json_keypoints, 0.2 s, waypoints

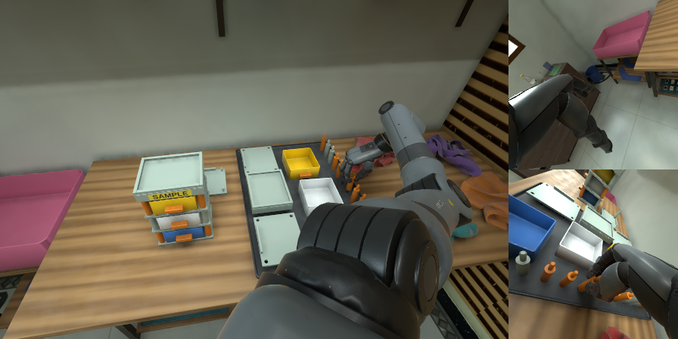R 94 -756 77, -1 0 -100, 92 39 -1, 8, tips 17 34 123, 24 57 124, 6 60 124, -13 42 57. L 427 269 244, 0 0 -100, -100 0 0, 96, tips 17 13 122, 29 -106 123, 6 -107 125, -18 -107 121. Base. Head -61 42. Camera 91 -73 654, 36 -65 -67, -87 -49 0
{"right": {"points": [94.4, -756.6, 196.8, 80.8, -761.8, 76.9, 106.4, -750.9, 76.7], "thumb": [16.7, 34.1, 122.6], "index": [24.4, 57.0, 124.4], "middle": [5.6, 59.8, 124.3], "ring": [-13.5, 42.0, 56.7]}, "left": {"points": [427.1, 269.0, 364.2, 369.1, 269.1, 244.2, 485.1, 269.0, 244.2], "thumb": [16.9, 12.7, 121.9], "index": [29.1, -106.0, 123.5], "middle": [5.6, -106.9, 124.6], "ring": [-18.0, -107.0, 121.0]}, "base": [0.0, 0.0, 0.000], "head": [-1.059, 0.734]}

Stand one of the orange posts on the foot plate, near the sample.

{"right": {"points": [94.7, -756.5, 196.5, 84.7, -760.2, 76.6, 103.1, -752.4, 76.5], "thumb": [18.7, 54.2, 114.6], "index": [23.4, 45.9, 120.3], "middle": [5.6, 48.8, 119.3], "ring": [-13.4, 42.1, 56.3]}, "left": {"points": [427.2, 269.0, 364.1, 369.2, 269.0, 244.1, 485.2, 269.0, 244.1]}, "base": [-0.3, 0.0, 0.000]}
